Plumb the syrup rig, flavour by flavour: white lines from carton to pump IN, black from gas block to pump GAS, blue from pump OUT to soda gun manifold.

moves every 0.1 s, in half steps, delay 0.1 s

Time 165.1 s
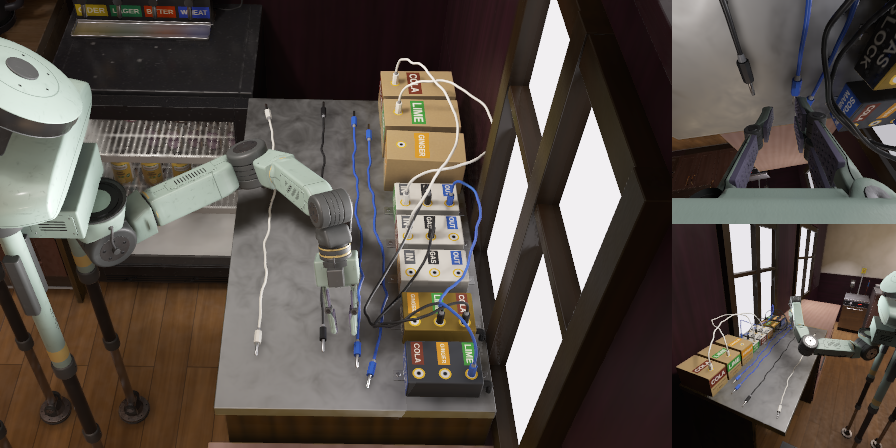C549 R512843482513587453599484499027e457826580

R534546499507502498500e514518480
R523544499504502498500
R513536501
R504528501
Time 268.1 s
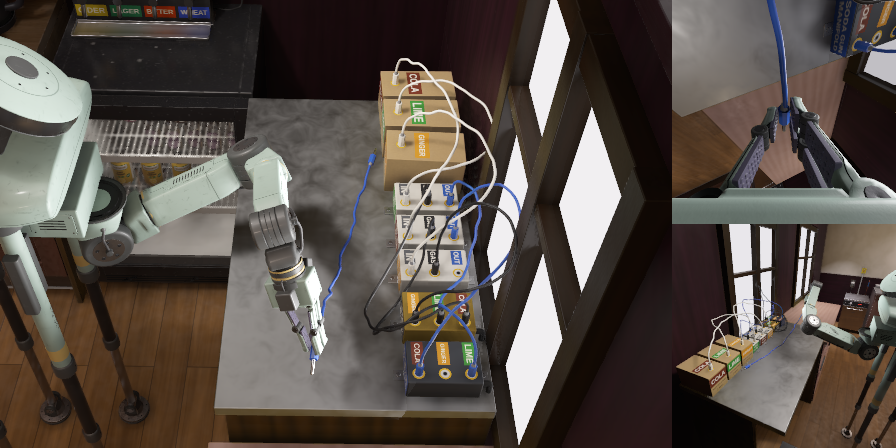C549 R497819456531589466591462483015e462802557

R553444470534506488500
R559456478532506486500
R565464484535506486500
R566476488535506486500
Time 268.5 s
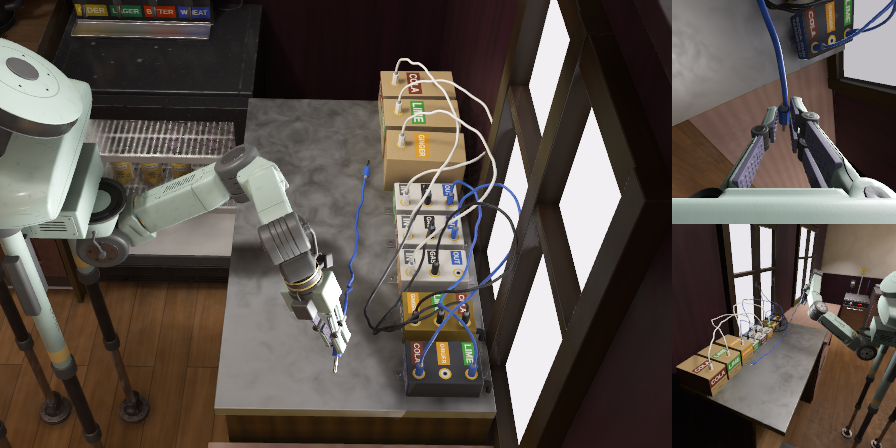C549 R508806449537592488587461470015e459789533

R565486492534506488500
R565494498536506488500
R564502500536508488500
R559510498535508489500
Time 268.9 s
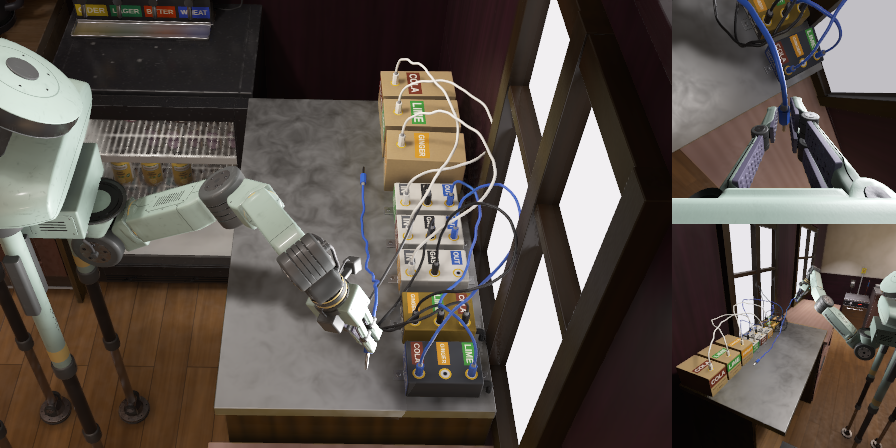C549 R521802447543590509582465456015e454786512

R558516500535508489500
R552524500535508489500
R550528503538508489500
R547532503538510489500
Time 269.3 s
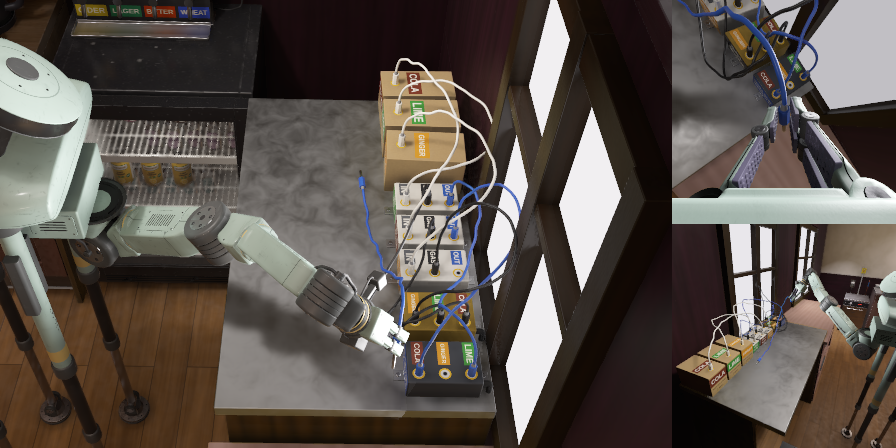C549 R533804447550582528577472443015e449791493

R544534500538510489500
R540534502537510490500e480554437
R537536502537510490500e490550458
R537538505537510490500e505544483
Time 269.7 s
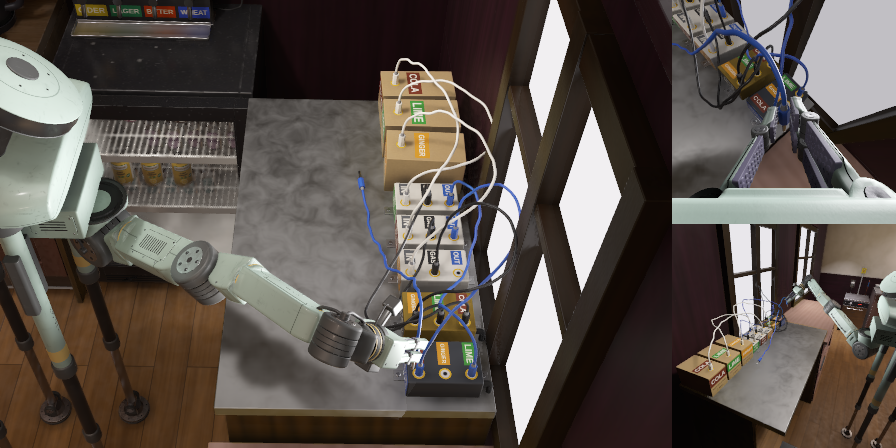C549 R542811448559566546571485431015e444804477

R538542506535510492500e516542501
R540548510528510494500e527530515
R543550519521506495500e528528523
R542550526513504498500
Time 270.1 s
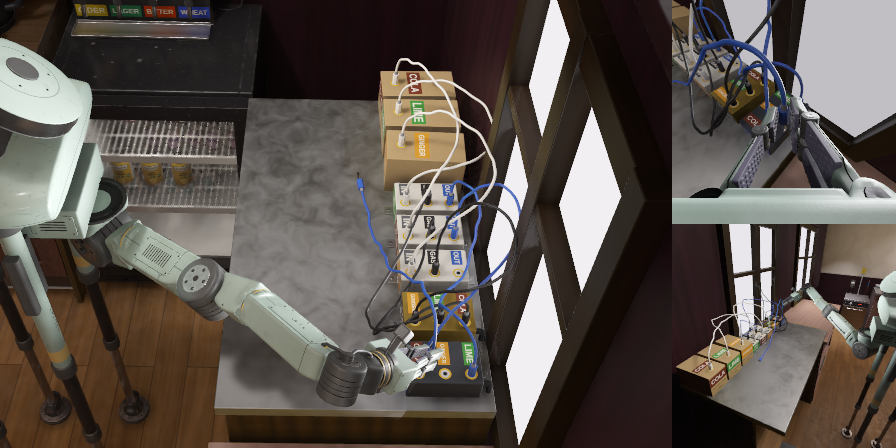C549 R549819449565552555566497425015e447810477

R540550524
R529538519501502499500
R517522514
R507508507500500500500
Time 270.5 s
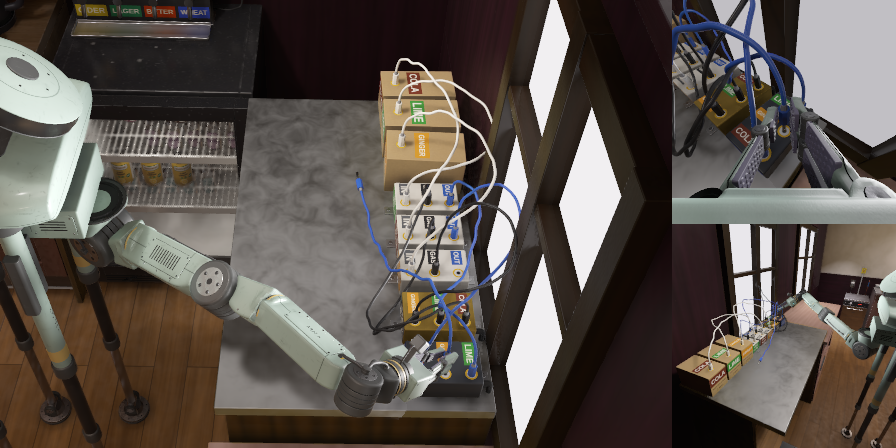C549 R557830454567548557564501423015e453815482

hold
hold
hold
hold
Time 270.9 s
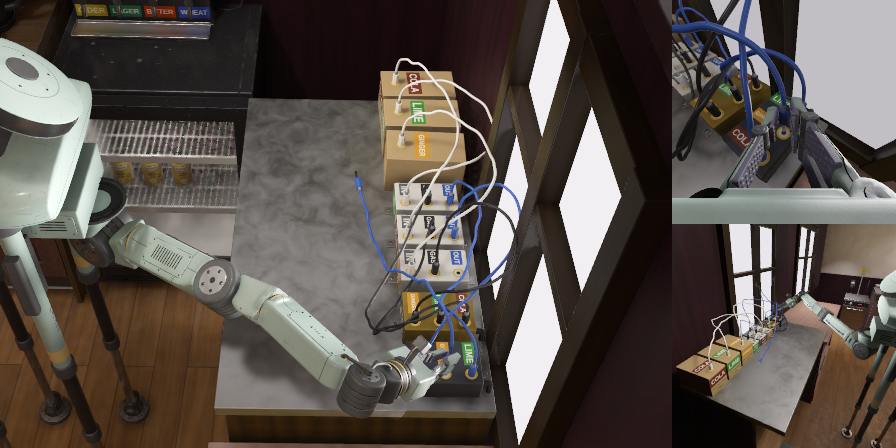C549 R558831455567548557564501423015e453815482

R500506500
R499512501
R500518503501500499500
R500520500
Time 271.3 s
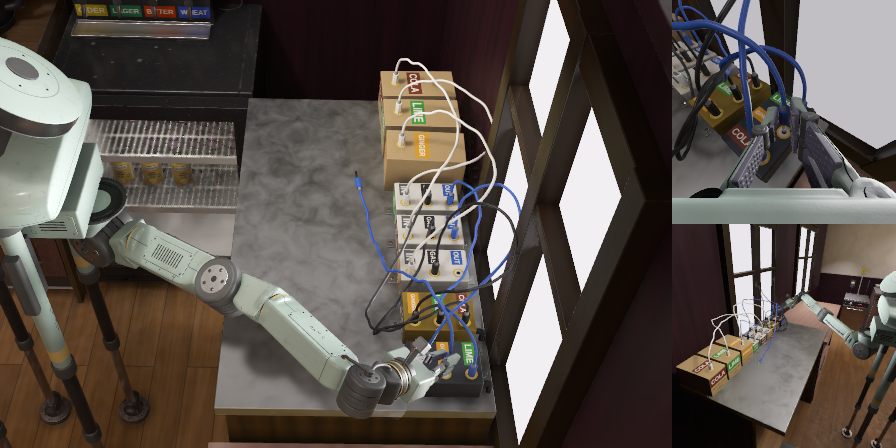C549 R558832455567548557564501424015e454815484

R500526500
R500532500500500503500
R501538501497500506500
R501544501495500506500
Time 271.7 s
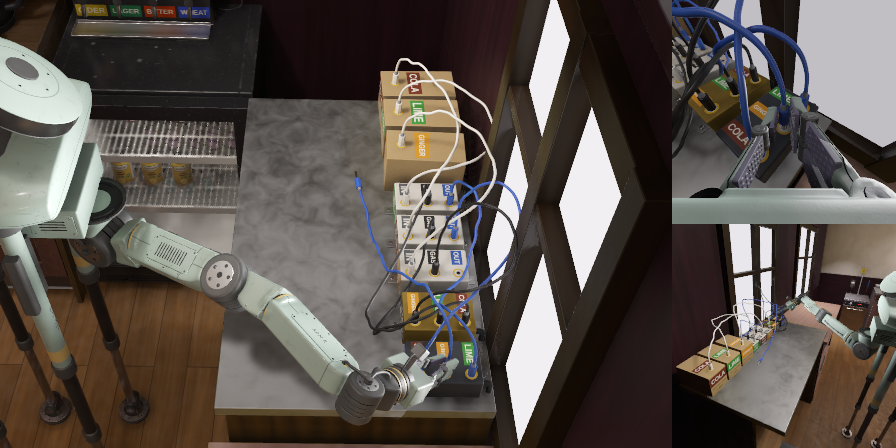C549 R558837455567547557564501423015e456816486

R501548501496500507500
R503542503496500507500
hold
R501526501499500507500
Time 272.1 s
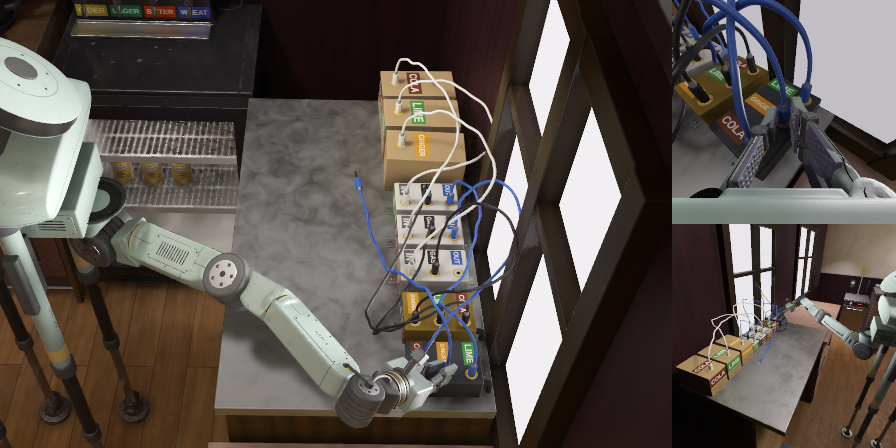C549 R558841455567548556564500423015e457817488

R501518501502498504500
R501508501503498503500
R501506501
hold
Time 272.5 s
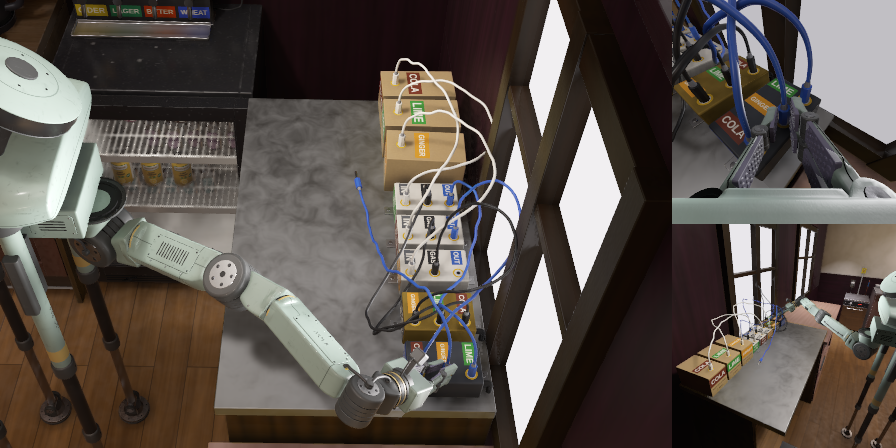C549 R558841455567548557565500424015e457817487

hold
R501506501501500501510
R501506501501500501509
hold
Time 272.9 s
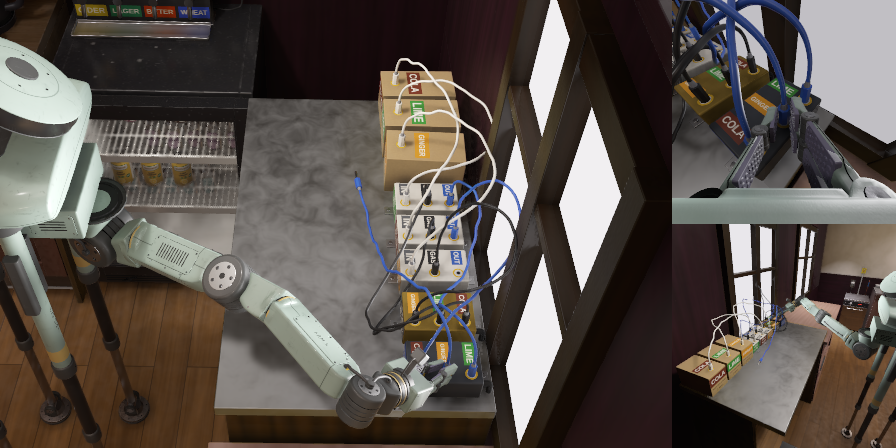C549 R558841455567548557565500424015e457817487

hold
hold
hold
R499506499
R493504493
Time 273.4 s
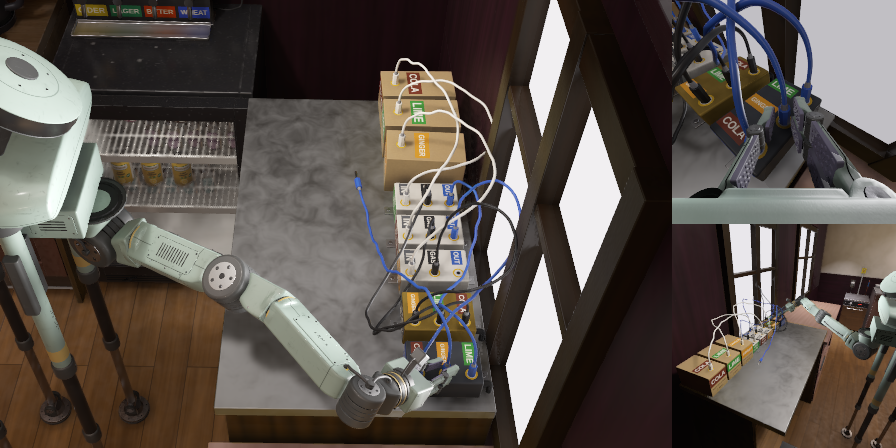C549 R558841455567548557565501424023e456817487

R482496481
R466488466
R452476458
R438470449500502500500
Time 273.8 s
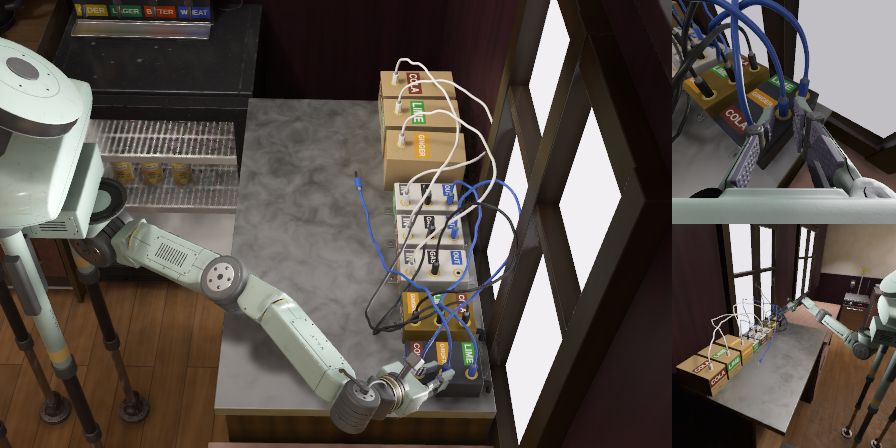C549 R555840451567548557565501424024e455816485

R432466447500506500500
R432460452500510503500
R441456469500518506500
R450456486500526506500
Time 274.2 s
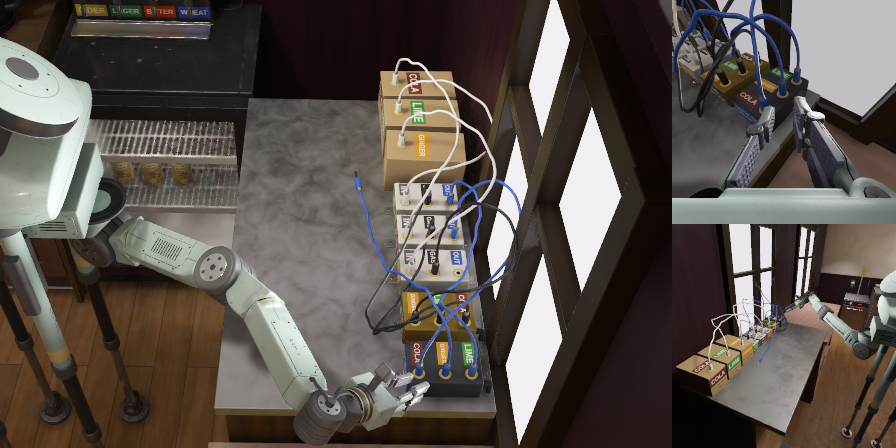C549 R541832440569548554561501421024e453809486

R456456508502532504503
R461462529503534506500
R466470548506536508500e523460624
R472480562507536510500e528488631
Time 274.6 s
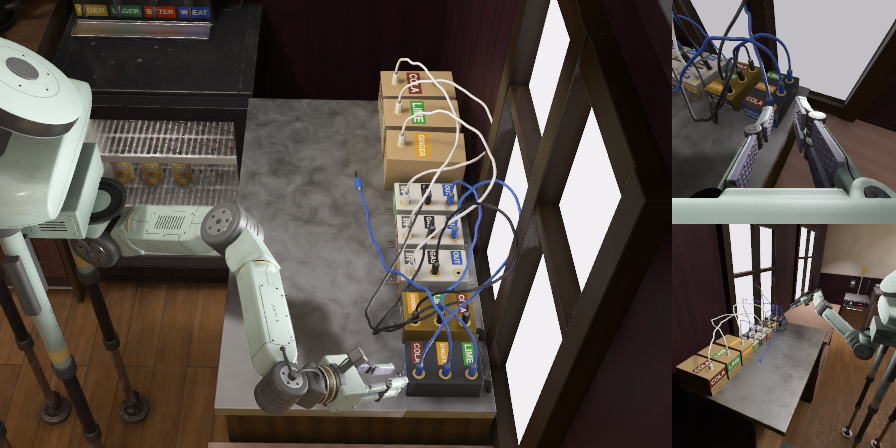C549 R530823441578550538542504409027e456795504

R480488574507534510500e527508635
R484494578509534508500e522524631
R487496584512534508500e518538630
R490500587514532508500e502532626
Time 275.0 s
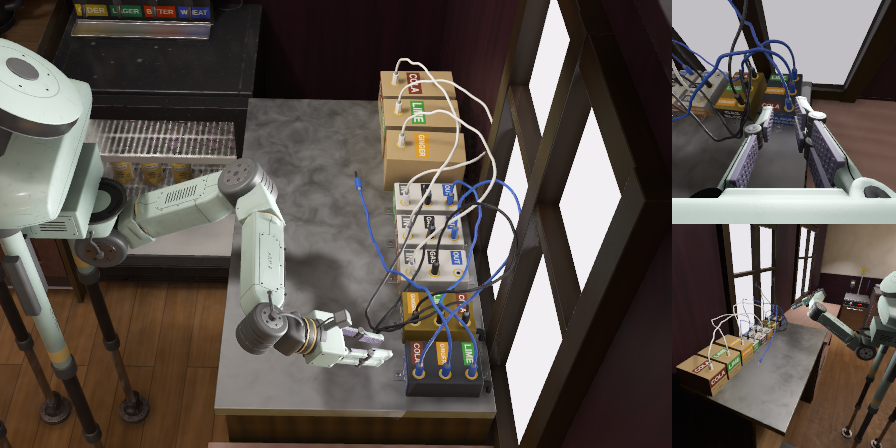C549 R525820456583553519515512402027e462795533

R491504591516532509500
R493506589517532511500
R493508589517532511500
R494510594519530512500
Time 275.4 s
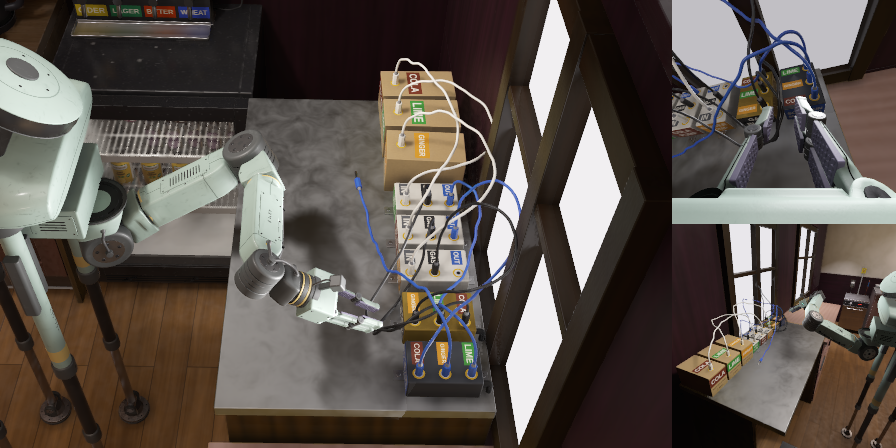C549 R522820474582557505490523403027e459800560

R496510592522528512500
R496512592523528513500
R496514592523526513500
R497516593523526516500
